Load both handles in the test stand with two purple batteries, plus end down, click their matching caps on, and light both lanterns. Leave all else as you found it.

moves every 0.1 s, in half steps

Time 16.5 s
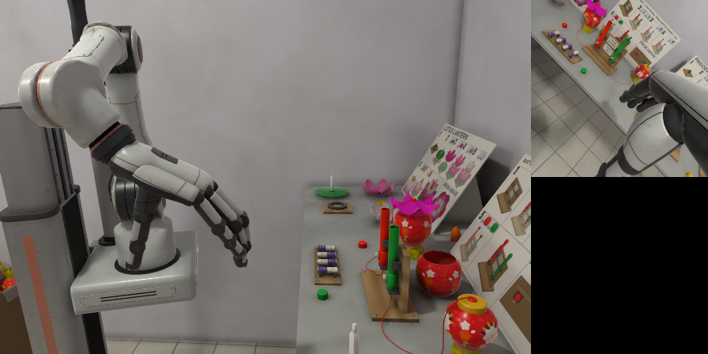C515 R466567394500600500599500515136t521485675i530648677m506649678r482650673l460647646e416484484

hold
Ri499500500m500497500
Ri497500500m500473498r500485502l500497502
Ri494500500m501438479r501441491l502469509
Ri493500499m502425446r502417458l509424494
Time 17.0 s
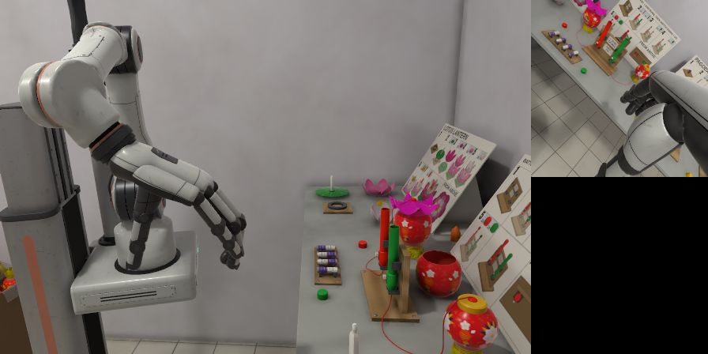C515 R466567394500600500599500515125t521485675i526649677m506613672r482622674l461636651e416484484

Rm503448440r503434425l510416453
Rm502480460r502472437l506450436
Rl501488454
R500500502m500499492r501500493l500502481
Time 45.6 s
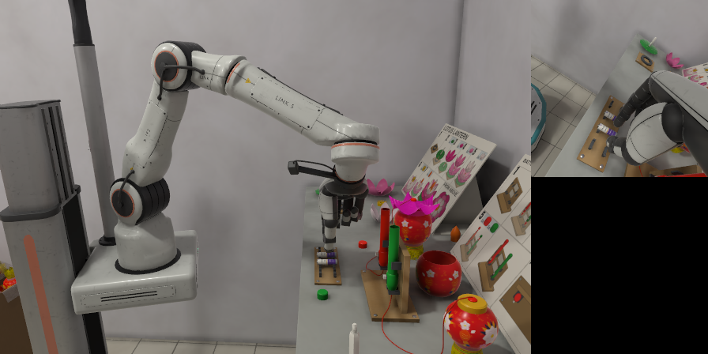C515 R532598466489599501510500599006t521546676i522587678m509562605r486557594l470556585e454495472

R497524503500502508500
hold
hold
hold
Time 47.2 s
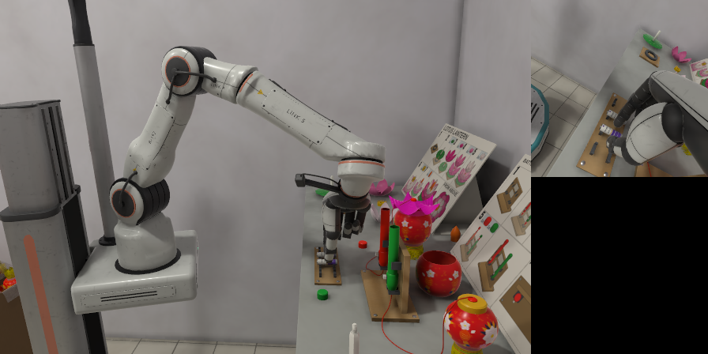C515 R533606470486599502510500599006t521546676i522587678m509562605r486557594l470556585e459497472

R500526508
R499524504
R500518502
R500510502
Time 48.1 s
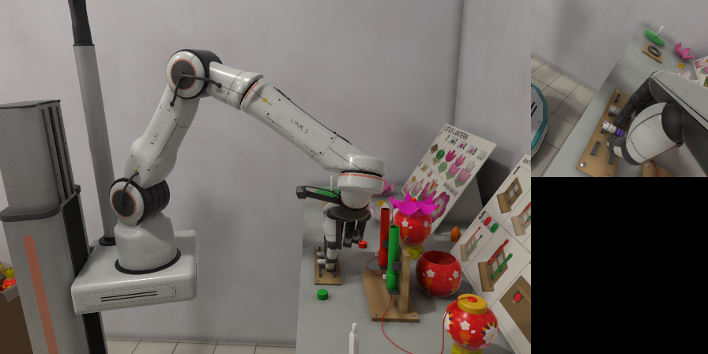C515 R534613472487599502511500599006t521547676i522587678m509562605r486557594l470556585e461499471

Rt500504500i500497500
Rt500503500i500497500
Rt500501500i500496500
Rt500501499i500498499r500500499
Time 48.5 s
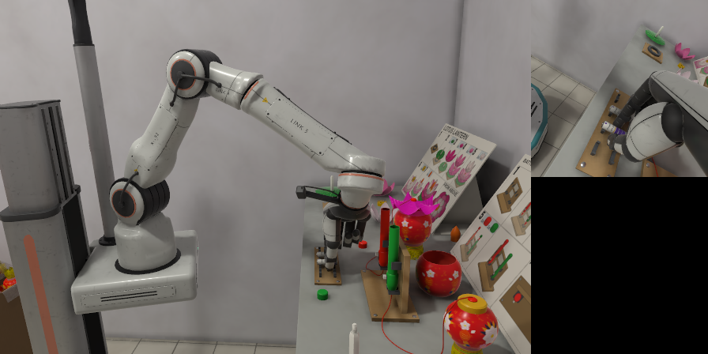C515 R534612472487599502511500599001t521550677i522583678m509562606r486557594l470556585e461499471

Rt501505498i501495498m500500497r500501497l501500498
Rt501510497i501493497m500499495r500500496l501501496
R498494500m500500495r500500496
R496484499500500498500m500500495r500500496l501501496
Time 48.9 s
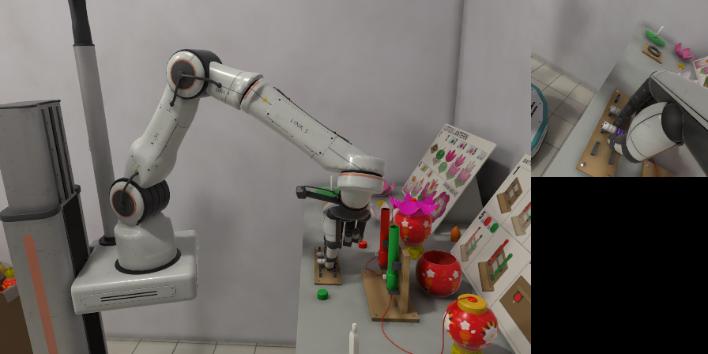C515 R534612472487599502511500599000t521551676i523582677m509562602r486557591l470556582e461499471

R495468497499500494500t501508498m500500496r500500496l501501497
R494452492499500487500m500500496r499500496l500501497
R495436480501496480500m500500496r499501496l500500497
R494422466505488470500m500500496r500501496l500500497
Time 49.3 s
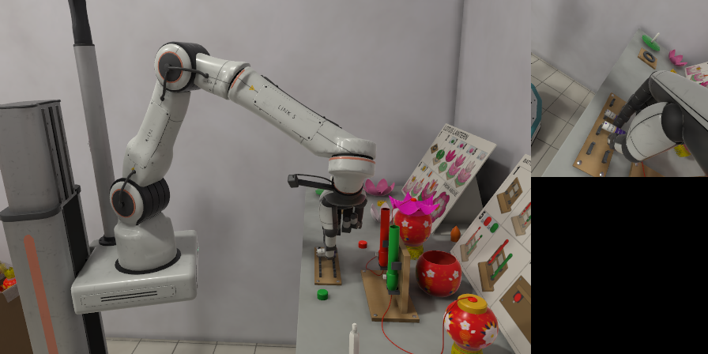C515 R534604471494600501510499599000t521552676i523582677m509562597r486557586l470558577e453494473

R499418452508482461500m500500496r500501496l500501497
R508420440508478452500m500500496r500501497l500501497
R516428436508476450500m500501496r499502498
R523432432504474450500
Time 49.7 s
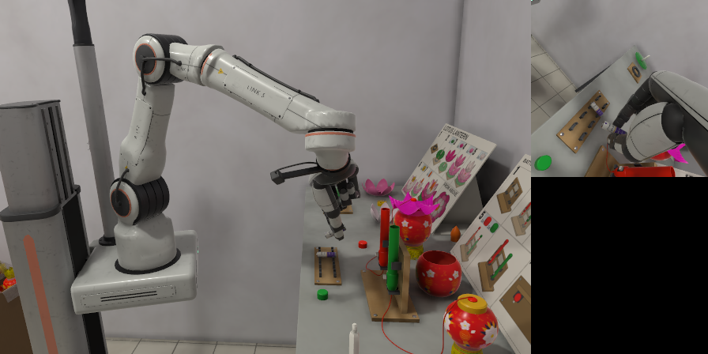C515 R537585458530595509492493599000t521552676i523582677m509563591r486559581l469559573e444490472

R531438433500474449500i501493498m500501498r499502499l500501499
R535440432498474448500
R539444433496474448500
R543450434494476449500
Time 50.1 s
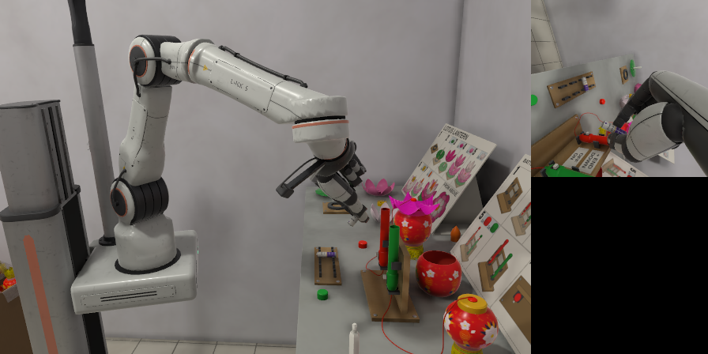C515 R546570444562576517471502596000t521552676i523583677m509564589r485560580l469560572e443491466

R546458439493478453500
R544468445492478457500
R541484461494482466500
R535502476497488477500
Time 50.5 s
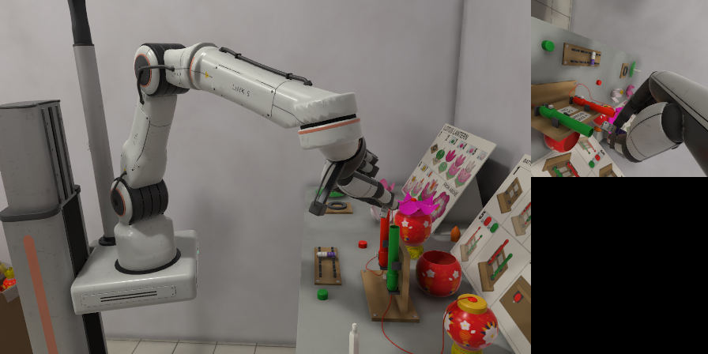C515 R556562433579555526459517589000t521552676i523583677m509564589r485560580l469560572e449496458

R524510487499494487500
R509508496
hold
R498498501
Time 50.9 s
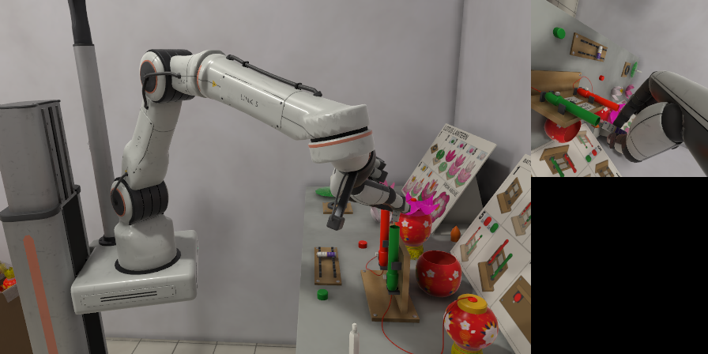C515 R560564431581551528457520588000t521552676i523583677m509564589r485560580l469560572e451499455

hold
R498502500
R497508497
R495512497499500498500
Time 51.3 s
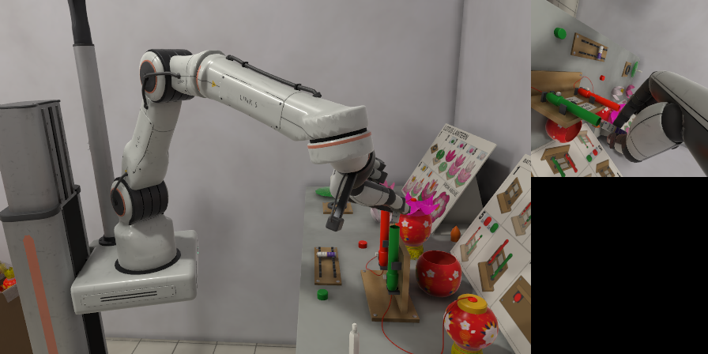C515 R559565430581551528457520588000t521552676i523583677m509564589r485560580l469560572e451499455

R496510499
R498506501500500498500
R499504504505500497500
R498504501512500493500
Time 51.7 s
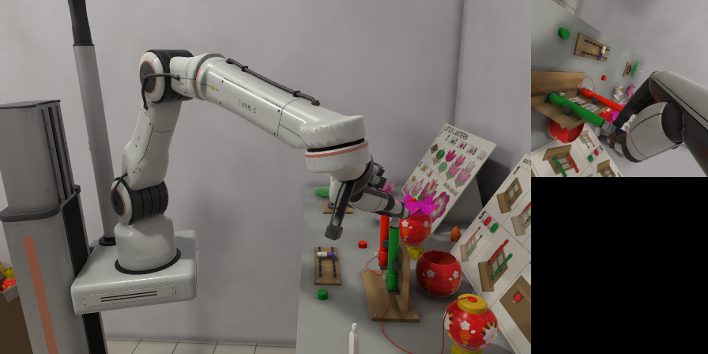C515 R559566430582549529458520588000t521552676i523583677m509564589r485560580l469560572e451499455

R495508497520500484500
R492510492528500478500
R490512489531500473500
R492514492531500475500
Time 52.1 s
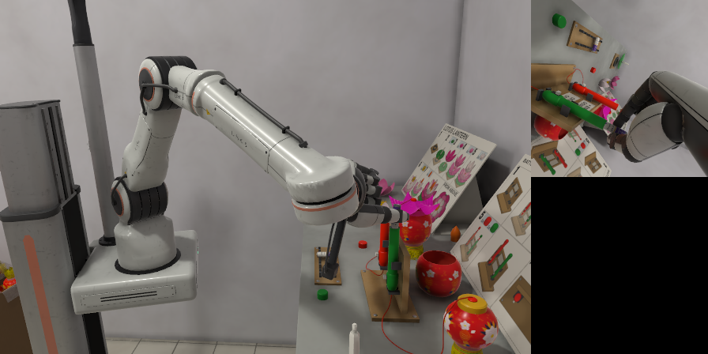C515 R558568429588530536460509591000t521552676i523583677m509564589r485560580l469560572e452503448

R493516494529500476500
R495512497521498482500
hold
R500500502503500497500
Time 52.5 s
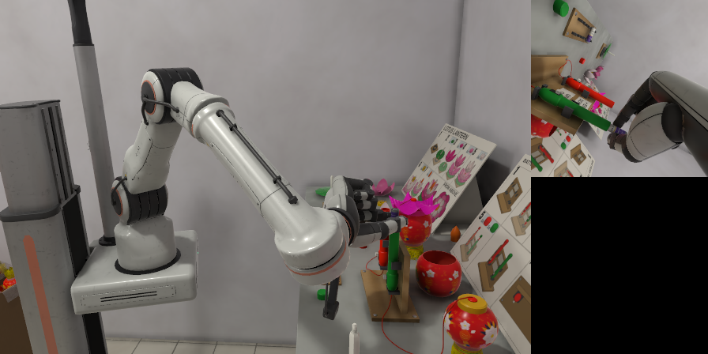C515 R558569428591514540460500592000t521552676i523583677m509564589r485560580l469560572e454508443

R499498504
hold
Rt500504499i500496499
Rt499500500i500499500
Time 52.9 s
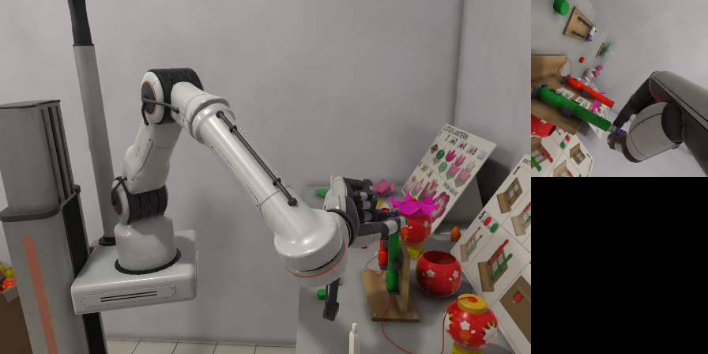C515 R558569428591513539460500592000t521552676i522583677m509564589r485560580l469560572e454508443

Rt500499500i500501500
Rt500498500i500502500
hold
hold
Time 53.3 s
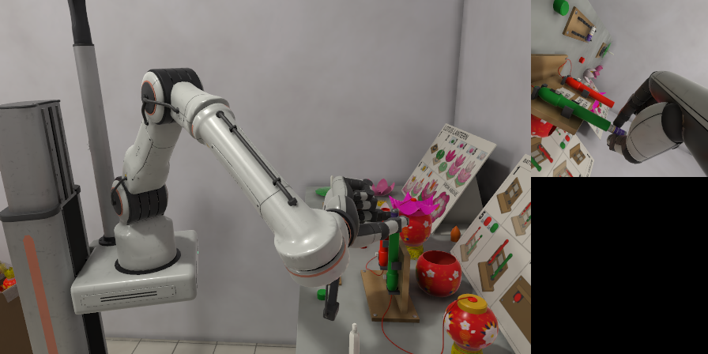C515 R558569428591513539460500592003t521550676i523585678m509564589r485560580l469560572e454508443

Rt501498500m500500503r500499502l500499502
Rm500499507l501497504
Rt500498500i499501500m500496508r500498508l501497508
Rm500499509r500499506l501499505
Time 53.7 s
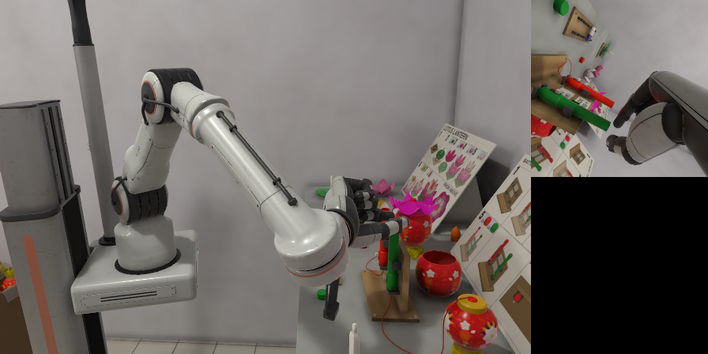C515 R558569428591513539460500592004t522548676i522586678m509563594r485559582l469557576e454508443

Rt500499500l501500504
Rm499501506r500500503l501500502
Rm499500503l500500502
R497498503m500500503r500500503l500500502
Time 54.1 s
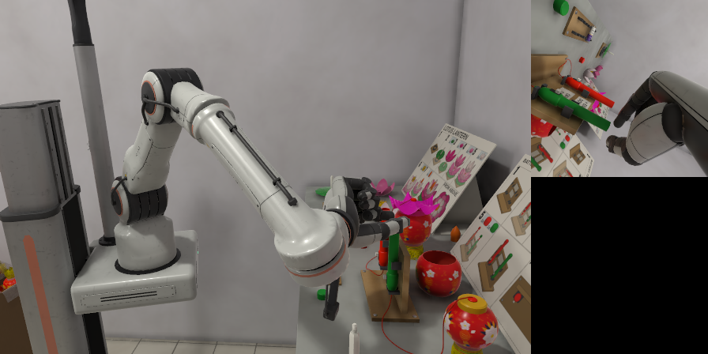C515 R558569428591513539460500592005t521547676i522587678m509562603r486558590l469557582e454508443

Rm500500502r500500503l500500502
hold
Rr500499502l501499501
Rl501499501
R497496503
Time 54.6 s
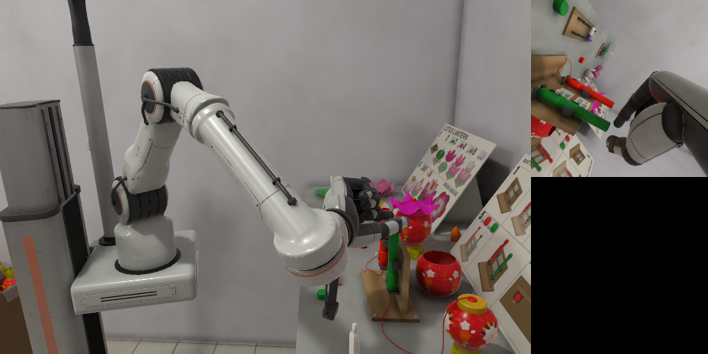C515 R557569428591513539460500592005t521547676i522586678m509561605r486557593l470556584e454508443

R484486504499502506500
R471478509497504514500
R461480525496508526500
R459490541494510540500
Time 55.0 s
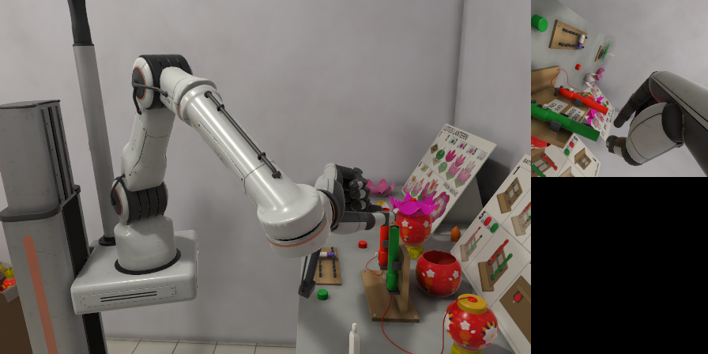C515 R551567432590527535465496594005t521547676i522586678m509561605r486557593l470555584e449501448

R461502556492512548500
R465510566491514551500
R469518569491516555500i501500500
R471522569491514555500
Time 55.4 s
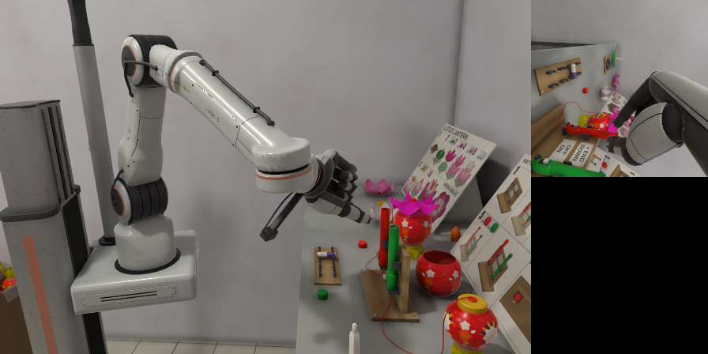C515 R544572445575562522479491597005t522547676i523586678m509561605r486557593l470555584e440491464

R475524568491514555500m499500500
R477528570491516555500i499500500m500500501
R478534571492516556500
R481538569493514554500
